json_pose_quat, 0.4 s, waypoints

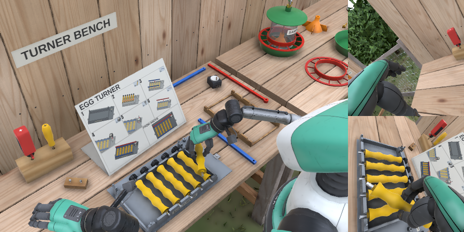R 420 -220 117, 0 -1 -100, 84 54 -1, 17, tips 15 29 124, 24 61 126, 6 61 125, -10 43 56, -22 42 51. L 536 303 321, 42 8 -90, -89 -15 -43, 96, tips 15 12 123, 21 -106 124, 4 -106 125, -13 -107 122, -28 -104 102. Base. Camera 81 558 1123, 36 -62 -70, -86 -51 1
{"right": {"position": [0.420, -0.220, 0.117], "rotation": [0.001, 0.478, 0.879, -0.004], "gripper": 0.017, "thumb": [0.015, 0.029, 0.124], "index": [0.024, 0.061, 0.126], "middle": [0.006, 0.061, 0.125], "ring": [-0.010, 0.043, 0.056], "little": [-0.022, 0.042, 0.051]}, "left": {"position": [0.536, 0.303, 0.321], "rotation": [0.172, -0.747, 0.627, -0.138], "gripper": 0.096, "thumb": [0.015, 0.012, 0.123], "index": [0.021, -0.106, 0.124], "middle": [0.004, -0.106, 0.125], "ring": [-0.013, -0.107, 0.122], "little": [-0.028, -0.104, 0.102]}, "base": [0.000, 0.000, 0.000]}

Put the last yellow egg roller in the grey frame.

{"right": {"position": [0.477, -0.080, 0.105], "rotation": [0.004, 0.294, 0.956, 0.000], "gripper": 0.002, "thumb": [0.018, 0.055, 0.115], "index": [0.022, 0.048, 0.121], "middle": [0.005, 0.049, 0.120], "ring": [-0.011, 0.043, 0.056]}, "left": {"rotation": [0.172, -0.747, 0.627, -0.139]}}
